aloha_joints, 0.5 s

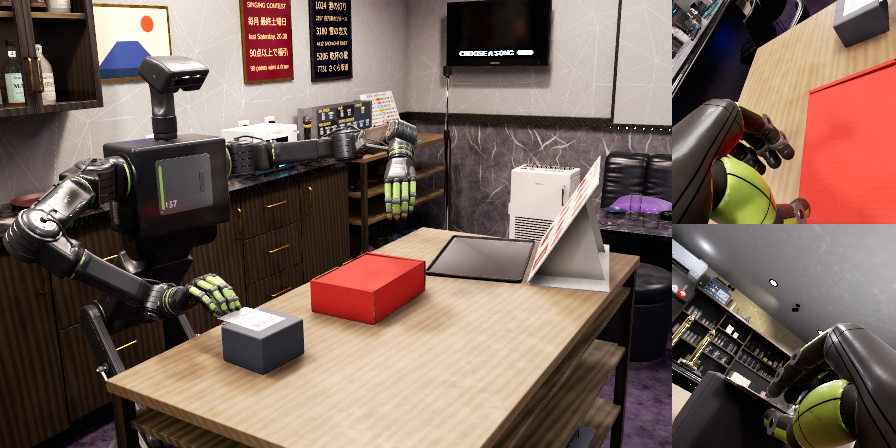R joints 79 51 -123 109 -55 -76 134, 569 -198 79, 92 14 -37, 37 5 93, 10, tips 15 33 124, 21 57 126, 4 61 125, -13 61 121, -28 60 109. L joints 96 57 -84 77 116 -62 -36, 580 279 195, 11 -13 -98, -61 78 -17, 36, tips 15 -21 124, 21 -72 125, 4 -72 125, -13 -73 122, -27 -75 109. Torso joints 348. Base. Camera 1680 -953 592, -70 67 -25, 69 72 -3
[1.679, 0.993, -1.457, 1.340, 2.025, -1.083, -0.626, 0.37, 0.015, -0.021, 0.124, 0.021, -0.072, 0.125, 0.004, -0.072, 0.125, -0.013, -0.073, 0.122, -0.027, -0.075, 0.109, 1.374, 0.888, -2.141, 1.898, -0.958, -1.322, 2.336, 0.11, 0.015, 0.033, 0.124, 0.021, 0.057, 0.126, 0.004, 0.061, 0.125, -0.013, 0.061, 0.121, -0.028, 0.060, 0.109, 0.348, 0.000, 0.000, 0.000]

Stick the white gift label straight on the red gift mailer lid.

[1.679, 0.993, -1.457, 1.340, 2.025, -1.083, -0.626, 0.38, 0.015, -0.022, 0.124, 0.021, -0.072, 0.125, 0.004, -0.073, 0.125, -0.013, -0.073, 0.122, -0.027, -0.075, 0.110, 1.374, 0.888, -2.141, 1.899, -0.958, -1.322, 2.336, 0.00, 0.015, 0.038, 0.124, 0.021, 0.051, 0.125, 0.004, 0.052, 0.125, -0.013, 0.052, 0.121, -0.027, 0.054, 0.109, 0.348, 0.000, 0.000, 0.000]
